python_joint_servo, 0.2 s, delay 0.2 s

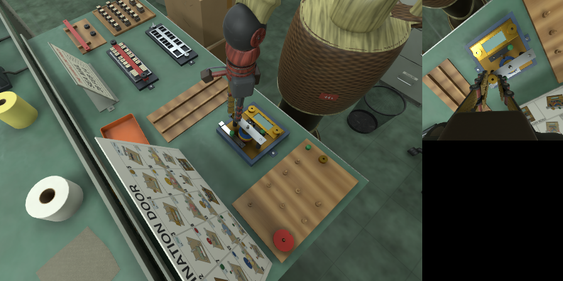R joints 40 11 38 101 0 30 -153, 403 -308 97, 0 0 -100, 92 39 0, 22. Torso joints 310. Base. Camera 784 -268 635, -44 -15 -88, -24 97 -4
arm.servo_j([0.694, 0.199, 0.657, 1.768, 0.004, 0.519, -2.666])
arm.gripper.move(0.022)
torso.move(0.310)
base.move(0.000, 0.000, 0.000)

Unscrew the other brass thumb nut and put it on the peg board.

arm.servo_j([0.692, 0.199, 0.656, 1.768, 0.001, 0.521, -2.931])
arm.gripper.move(0.032)
